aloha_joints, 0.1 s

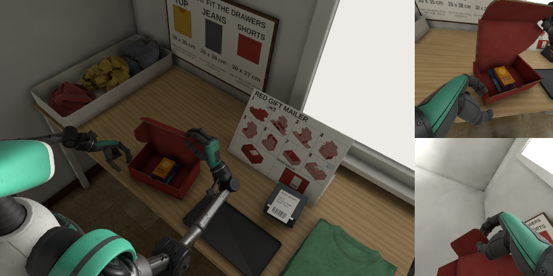R joints 37 6 0 55 135 -79 -76, 576 -91 1024, 7 100 6, 36 -8 93, 18, tips 16 33 123, 24 66 125, 7 67 126, -10 42 60, -22 40 54. L joints 35 66 -50 117 67 -40 57, 446 133 872, -16 -63 -76, -98 3 18, 41, tips 15 -19 125, 23 -76 126, 6 -75 125, -10 -41 66, -22 -39 60. Torso joints 272. Base. Camera -21 -493 1854, 57 31 -76, 49 -87 1
[0.603, 1.147, -0.877, 2.039, 1.174, -0.690, 0.990, 0.43, 0.015, -0.019, 0.125, 0.023, -0.076, 0.126, 0.006, -0.075, 0.125, -0.010, -0.041, 0.066, -0.022, -0.039, 0.060, 0.646, 0.109, 0.003, 0.952, 2.349, -1.387, -1.327, 0.19, 0.016, 0.033, 0.123, 0.024, 0.066, 0.125, 0.007, 0.067, 0.126, -0.010, 0.042, 0.060, -0.022, 0.040, 0.054, 0.272, 0.000, 0.000, 0.000]

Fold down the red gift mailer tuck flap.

[0.626, 1.218, -0.825, 2.094, 1.228, -0.718, 1.032, 0.32, 0.015, -0.024, 0.124, 0.024, -0.071, 0.125, 0.006, -0.070, 0.125, -0.010, -0.041, 0.066, -0.021, -0.039, 0.060, 0.682, 0.176, 0.045, 0.901, 2.366, -1.451, -1.281, 0.31, 0.015, 0.025, 0.125, 0.023, 0.070, 0.125, 0.006, 0.069, 0.125, -0.010, 0.043, 0.063, -0.021, 0.038, 0.057, 0.272, 0.000, 0.000, 0.000]
